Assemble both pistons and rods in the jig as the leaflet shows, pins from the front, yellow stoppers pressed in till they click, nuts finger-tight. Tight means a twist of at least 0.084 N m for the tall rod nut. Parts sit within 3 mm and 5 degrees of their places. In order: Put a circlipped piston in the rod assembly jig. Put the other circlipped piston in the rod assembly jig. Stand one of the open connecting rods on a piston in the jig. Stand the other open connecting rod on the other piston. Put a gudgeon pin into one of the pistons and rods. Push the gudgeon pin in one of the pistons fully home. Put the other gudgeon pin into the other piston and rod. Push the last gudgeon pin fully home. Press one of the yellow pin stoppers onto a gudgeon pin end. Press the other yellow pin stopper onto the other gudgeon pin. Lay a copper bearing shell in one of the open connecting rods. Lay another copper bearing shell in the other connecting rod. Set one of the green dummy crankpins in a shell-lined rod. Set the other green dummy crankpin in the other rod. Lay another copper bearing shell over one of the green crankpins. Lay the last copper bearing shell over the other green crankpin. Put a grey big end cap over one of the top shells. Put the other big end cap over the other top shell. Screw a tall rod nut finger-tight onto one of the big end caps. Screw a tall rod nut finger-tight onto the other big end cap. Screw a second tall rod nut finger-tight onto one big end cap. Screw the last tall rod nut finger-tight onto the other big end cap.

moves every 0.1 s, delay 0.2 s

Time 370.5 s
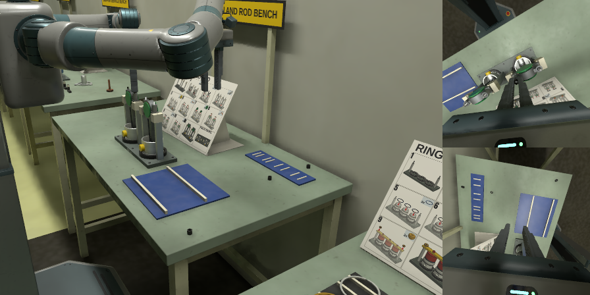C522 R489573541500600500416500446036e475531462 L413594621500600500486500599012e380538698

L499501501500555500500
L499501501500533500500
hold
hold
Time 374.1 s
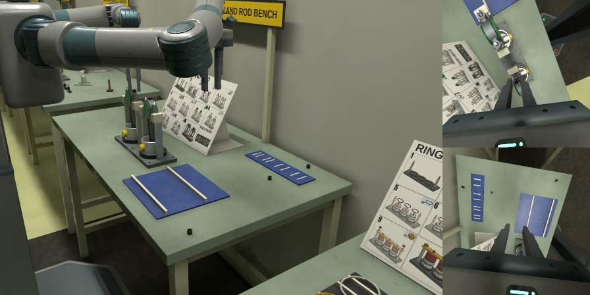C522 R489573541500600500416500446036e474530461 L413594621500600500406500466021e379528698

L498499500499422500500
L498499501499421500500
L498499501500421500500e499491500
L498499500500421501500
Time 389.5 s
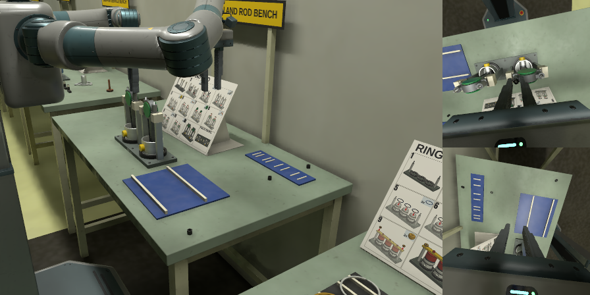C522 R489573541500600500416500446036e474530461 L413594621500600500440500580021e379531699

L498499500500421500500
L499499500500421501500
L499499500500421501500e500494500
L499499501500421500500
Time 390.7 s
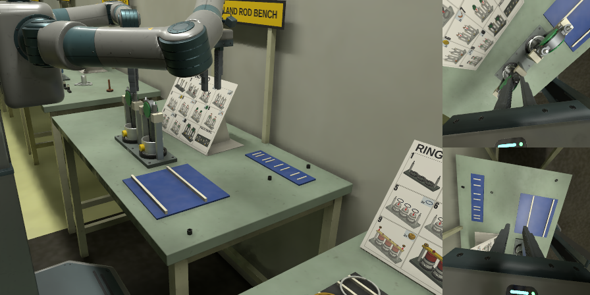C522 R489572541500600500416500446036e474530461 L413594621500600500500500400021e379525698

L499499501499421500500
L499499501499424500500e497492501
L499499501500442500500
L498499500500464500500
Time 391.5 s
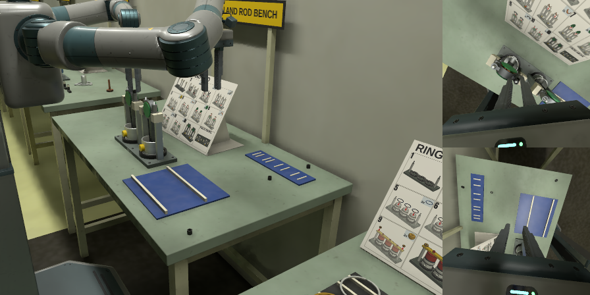C522 R489573541500600500416500446036e474530461 L413594621500600500597500477021e379521698

L499499500500500500479
hold
hold
hold
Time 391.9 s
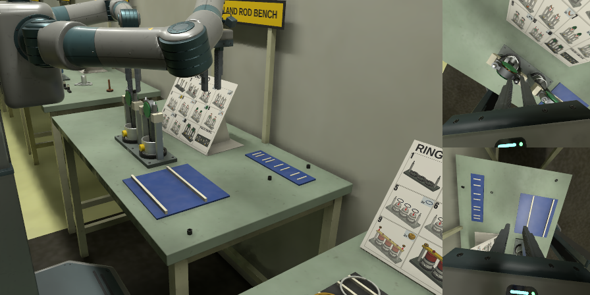C522 R489573541500600500416500446036e474530461 L413594621500600500598500478013e379521698

L498499500500503500500
L498499501500521500500
L498500501500542499500
L498500500500561499500
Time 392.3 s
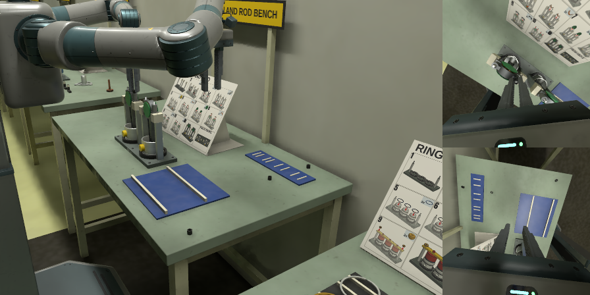C522 R489573541500600500416500446036e474530461 L413594621500600500596500474012e379521698

L498500500500570500500
L499500500500574500500
L499500500500576500500
L499500500500576500500
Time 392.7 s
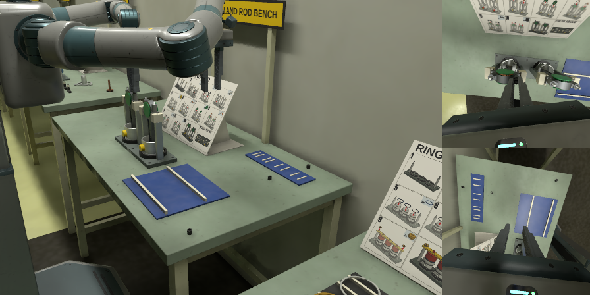C522 R489573541500600500416500446036e474530461 L413594621500600500567500426012e379523698

L498500500500577500500
L498500500500577500500e500504501
L498500501500577500500
L498500501500576500500
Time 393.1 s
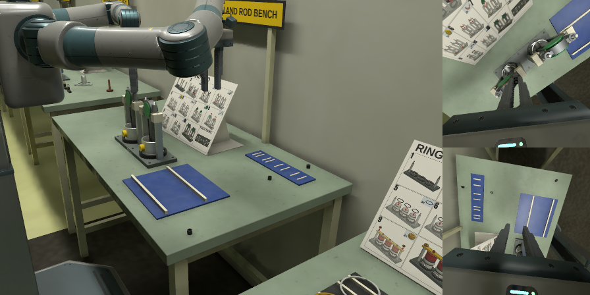C522 R489573541500600500416500446036e474530461 L413594620500600500493500400012e379526698

L498500501500576499500
L498500501500576499500
L498500501500577499500
L498500501500577500500
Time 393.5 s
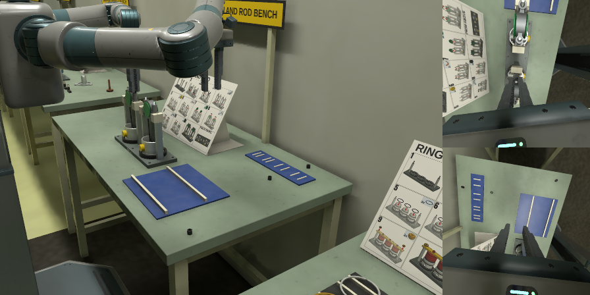C522 R489573541500600500416500446036e474530461 L413594620500600499417500444012e379528699

L498500501500577500500
L498500501500576500500
L498500501500576500500e501504499
L498500501500576500500
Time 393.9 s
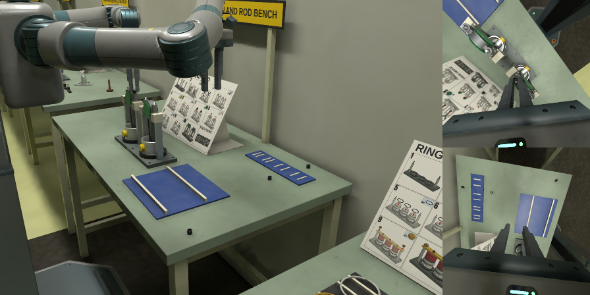C522 R489573541500600500416500446036e474530461 L413594620500600499401500511012e379529699

L499500501500576499500
L499500501500577499500
L499500500500577499500
L498500500501577499500
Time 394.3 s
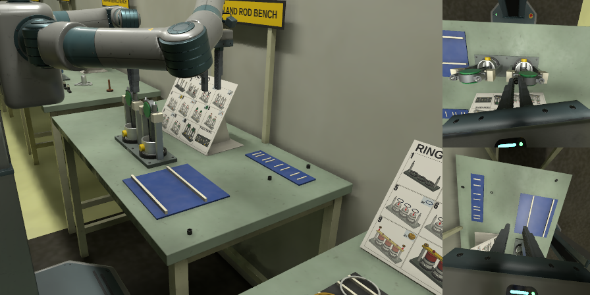C522 R489573541500600500416500446036e474530461 L413594621500600499447501585012e379531699

L498500500501576500500
L498500500500576500500
L499500500500574500500e501504499
L499500501500556500500
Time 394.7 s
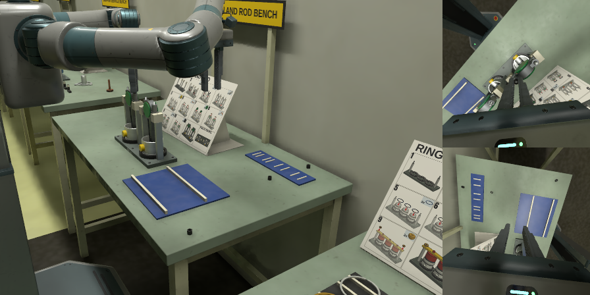C522 R489573541500600500416500446036e474530461 L413594621500600500515500599012e380533698

L498500501500535500500
hold
hold
hold
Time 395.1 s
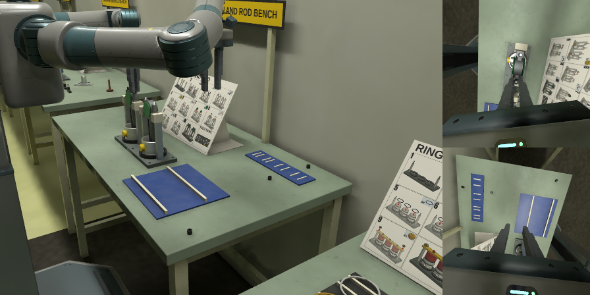C522 R489573541500600500416500446036e474530461 L413594621500600500567500574012e380534698

hold
hold
L499500500500500500514
L499500500500500500509
hold
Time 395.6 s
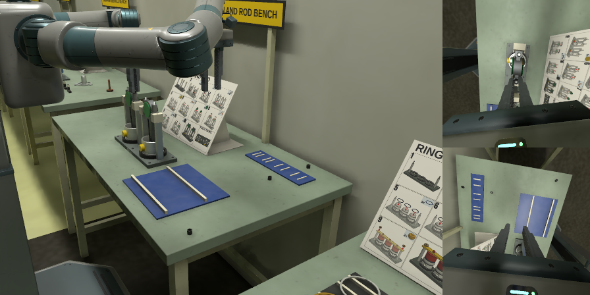C522 R489573541500600500416500446036e474530461 L413594621500600500568500573014e380534699

hold
L498499500500497500500
L498499500500479500500
L498499501500456500500
L498499501500437500500
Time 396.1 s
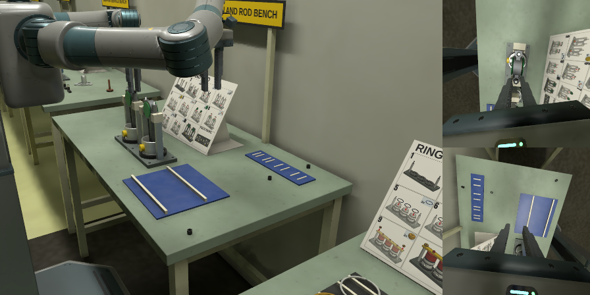C522 R489573541500600500416500446036e474530461 L413595621500600500567500574021e380534698

L498499501500427500500
L498499500500423500500
L499499500500422500500
L499499500500421500500e499493501
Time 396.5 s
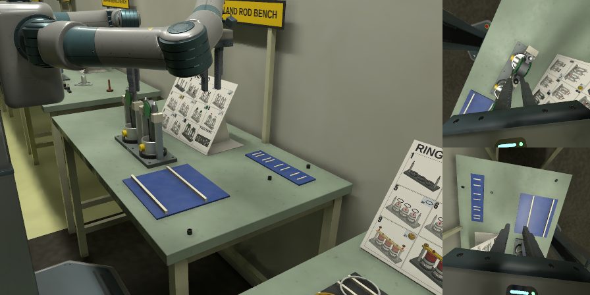C522 R489573541500600500416500446036e474530461 L413595621500600500522500598021e379533699

L499499500500421500500
L498499500500421500500
L498499500500421500500
L498500500500421500500
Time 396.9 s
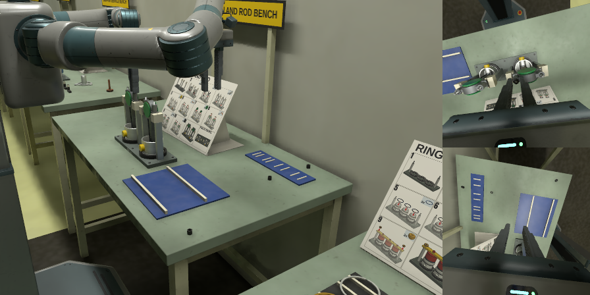C522 R489573541500600500416500446036e474530461 L413594621500600500435500576021e379531699

L499500500500421500500
L499500500500422500500
L499499500500422500500e500494500
L498499501500421500500
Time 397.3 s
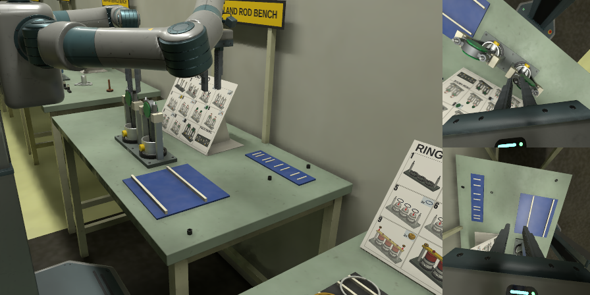C522 R489573541500600500416500446036e474530461 L413595621500600500400500503021e379529698

L498499501500421500500
L498499501499421500500
L498499500499421500500e498493501
L499499500499421500500
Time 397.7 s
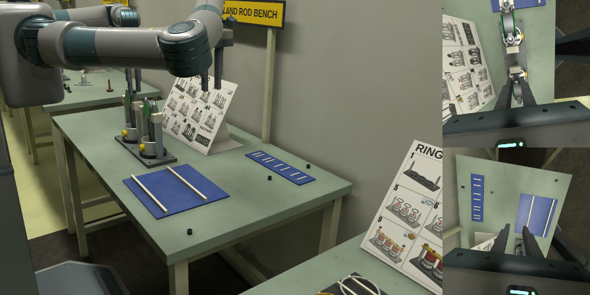C522 R489573541500600500416500446036e474530461 L413595621500600500423500436021e379528698

L499499500500421501500
L499499500500421501500
L499499500500421500500
L498500500500421500500
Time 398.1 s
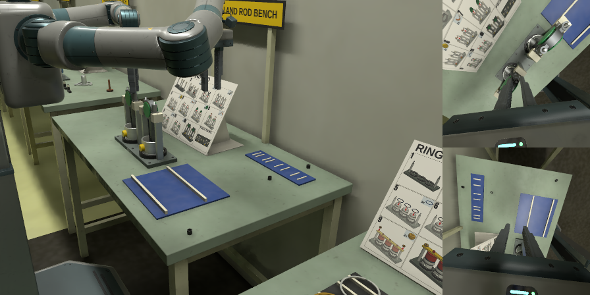C522 R489573541500600500416500446036e474530461 L413595621500600500496500400021e379526698

L498500500500421500500
L498499500499422500500e498492500
L498499500499438500500
L498499501500460500500
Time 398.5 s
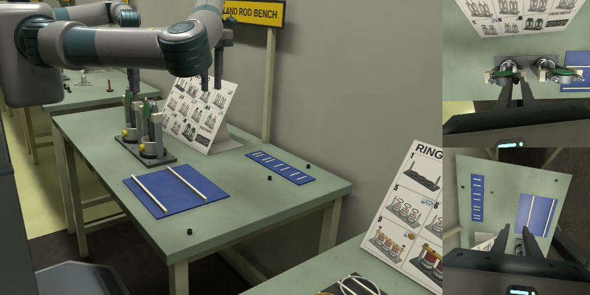C522 R489573541500600500416500446036e474530461 L413595621500600500571500430021e379524698

hold
hold
hold
L499499500
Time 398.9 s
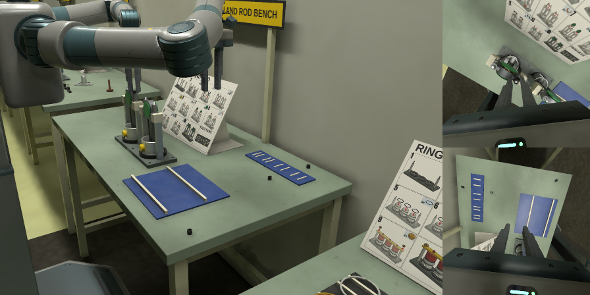C522 R489573541500600500416500446036e474530461 L413595621500600500597500477021e379522698

L499499500500500499479
hold
hold
hold
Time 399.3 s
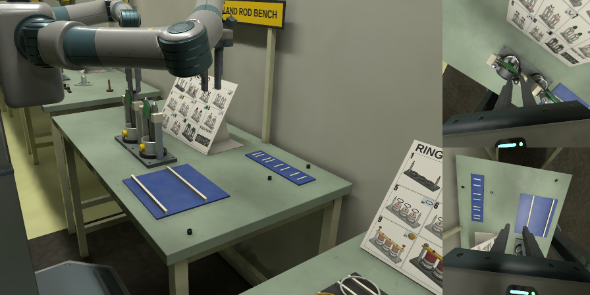C522 R489573541500600500416500446036e474530461 L413595621500600500598500478012e379522698

L498499500500501500500
L498499500500517500500
L498499500500539500500
L498499500500559500500
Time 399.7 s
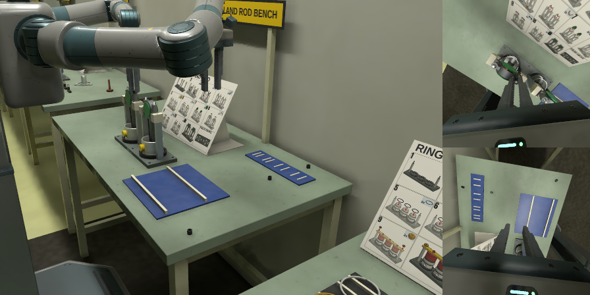C522 R489573541500600500416500446036e474530461 L413595621500600500597500478012e379522698

L498499500500570500500
L499499500500575500500
L499499500500577500500
L499499500500577500500
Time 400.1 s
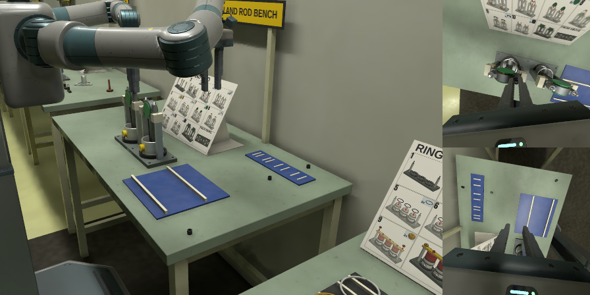C522 R489573541500600500416500446036e474530461 L413595621500600500576500435012e379523698

L498499500500577500500
L498499500500578500500e500506501
L498499501500578500500
L498499501500578500500
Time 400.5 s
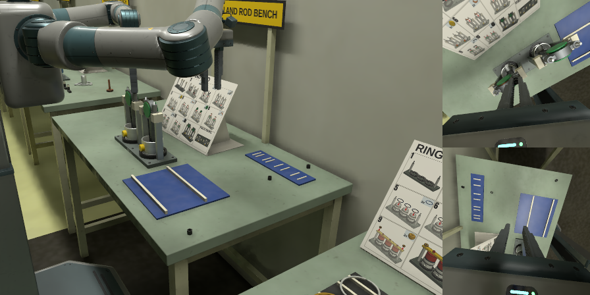C522 R489573541500600500416500446036e474530461 L413595621500600500495500400012e379527698

L498499501500578500500
L498499501500578500500
L498499501500578499500e500506500
L498499501500577499500
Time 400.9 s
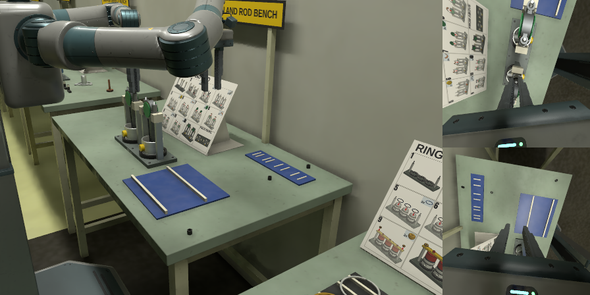C522 R489573541500600500416500446036e474530461 L413595620500600499423500436012e379529699

L498500501500577499500
L498500501501578500500
L498500501501578500500
L498500501500578500500
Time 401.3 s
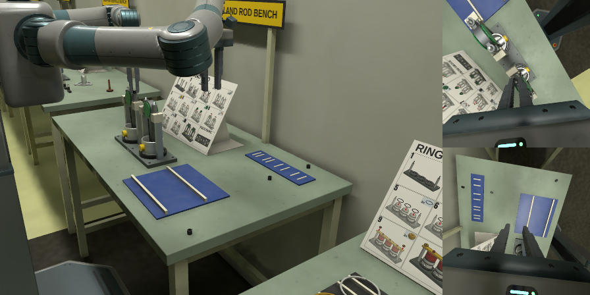C522 R489573541500600500416500446036e474530461 L413595621500600499401500512012e379530699

L498500501500577500500
L499500501500561500500
L499499500500539500500
L498499500500519500500
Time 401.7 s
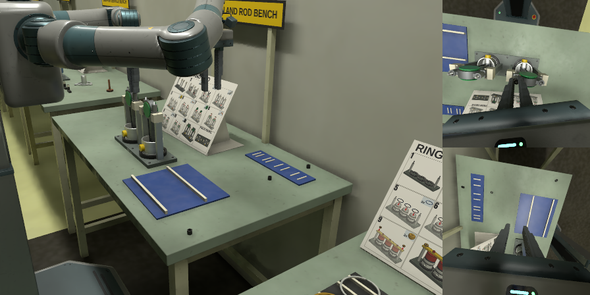C522 R489573541500600500416500446036e474530461 L413595621500600499441500580012e379532699

L498499500
hold
hold
hold
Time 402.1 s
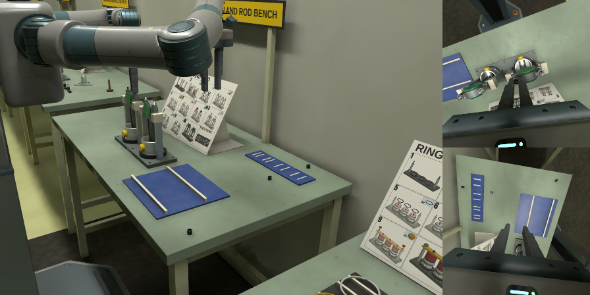C522 R489573541500600500416500446036e474530461 L413595621500600499462500592012e379533699

hold
hold
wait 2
L499499500500509500500
L499499500500518500500
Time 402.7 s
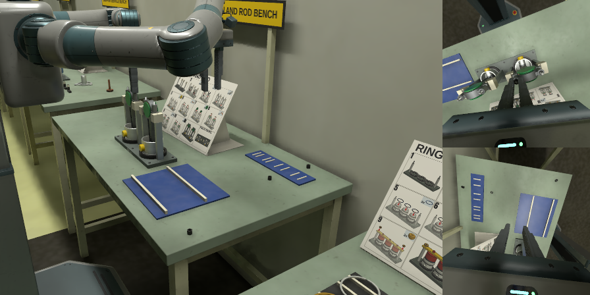C522 R489573541500600500416500446036e474530461 L413595621500600500462500592012e380532698

L499499500500525500500e500498500
L498499500500528500500
L498499501500529499500
L498499501500529499500
